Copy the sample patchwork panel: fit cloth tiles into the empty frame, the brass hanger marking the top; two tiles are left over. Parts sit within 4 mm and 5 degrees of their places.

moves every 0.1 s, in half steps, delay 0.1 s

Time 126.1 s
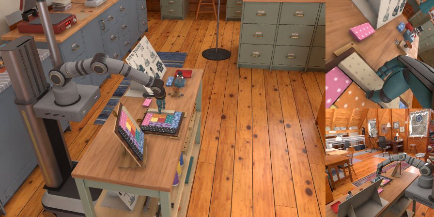C533 R483742622498598482523518596035t512511604i517558605m504559605e411656605

R501502499t500504500i500498500m500499500
R500500500t500499500i500501500m500501500
R499498499t500499500i500501500m500502500
Rt500499500i500502500m500502500
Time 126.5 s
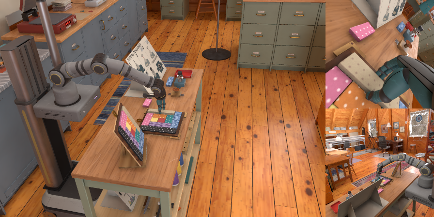C533 R484742622498598482523518596037t512509604i517559606m503559605e411656605

R499496499t500498500i500503500m500503500
Rt500495500i500508500m500507500
R500492500t501491500i500516500m500513500
R500482500t501490500i500516500m500515500
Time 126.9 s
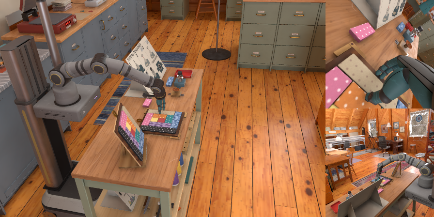C533 R483741622498598482523518596046t512506604i517564606m503565605e411655605

R500464500t501495500
R499436499506500500500t501500500i500504499m500505500
R497410497513500499500t500502500
R493390495517500498500
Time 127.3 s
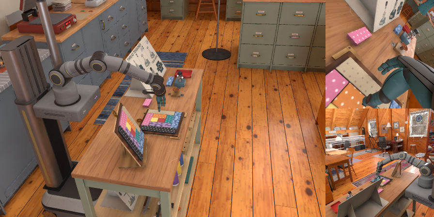C533 R483732622499599484523515596065t513500604i518578605m503577605e409651604

R489380497520500498500
R480386496518500499500
R473402498517500501500
R468432497514500501500e466454493
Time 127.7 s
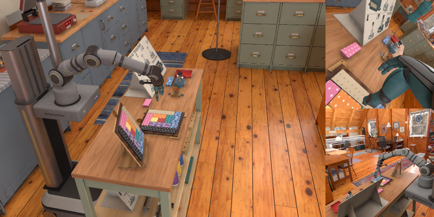C533 R481715622500600494523506597064t513501604i518578605m503577605e405644601

R465462497511500500500
R473484498
hold
hold
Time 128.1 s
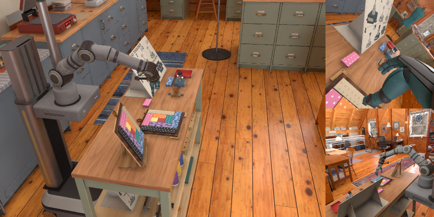C533 R476708622500600500523500597064t513501604i518578605m503577605e399637600

hold
hold
hold
hold
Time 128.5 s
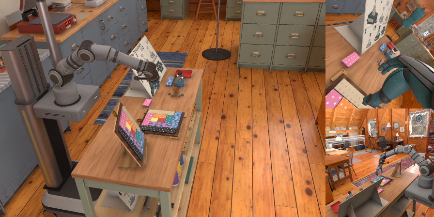C533 R476708622500600500523500597064t513501604i518578605m503577605e399636600

hold
hold
hold
hold
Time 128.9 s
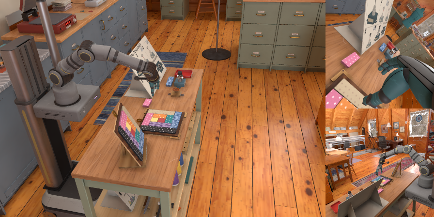C533 R476708622500600500523500597064t513501604i518578605m503577605e399636600

done
